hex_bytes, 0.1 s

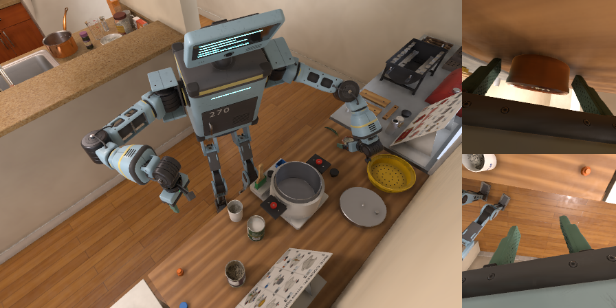R -249 899 485, 0 100 0, -42 0 -91, 62. L 572 1193 975, -16 67 72, -98 0 -22, 110. Base. Camera 1209, -5 79 62, 100 7 0

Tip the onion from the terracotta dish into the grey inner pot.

8008008008008008007028017FD806800800800000800800800
